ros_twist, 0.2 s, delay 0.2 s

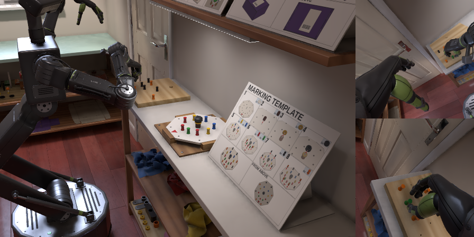R 444 9 63, 7 4 -100, 80 60 8, 22, tips 15 28 124, 24 65 125, 6 65 125, -10 40 67, -21 39 60. L 288 177 343, 0 0 -100, -100 0 0, 96, tips 15 12 123, 21 -106 124, 4 -106 125, -13 -107 122, -28 -104 102. Base. Camera -25 -1737 685, 35 84 -42, 92 -38 0

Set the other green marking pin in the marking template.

right_twist: {linear: {x: 0.002, y: 0.001, z: -0.018}, angular: {x: 0.00, y: 0.00, z: 0.00}}
right_gripper: {position: 0.021}
right_thumb: {thumb_x: 0.000, thumb_y: 0.012, thumb_z: 0.000}
right_index: {index_x: 0.000, index_y: -0.010, index_z: 0.000}
right_middle: {middle_x: 0.000, middle_y: -0.013, middle_z: 0.000}
right_ring: {ring_x: 0.000, ring_y: 0.000, ring_z: 0.000}
right_little: {little_x: 0.000, little_y: 0.000, little_z: 0.000}
left_twist: {linear: {x: 0.000, y: 0.000, z: 0.000}, angular: {x: 0.00, y: 0.00, z: 0.00}}
left_gripper: {position: 0.096}
left_thumb: {thumb_x: 0.000, thumb_y: 0.000, thumb_z: 0.000}
left_index: {index_x: 0.000, index_y: 0.000, index_z: 0.000}
left_middle: {middle_x: 0.000, middle_y: 0.000, middle_z: 0.000}
left_ring: {ring_x: 0.000, ring_y: 0.000, ring_z: 0.000}
left_little: {little_x: 0.000, little_y: 0.000, little_z: 0.000}
cmd_vel: {linear: {x: 0.000, y: 0.000}, angular: {z: 0.00}}
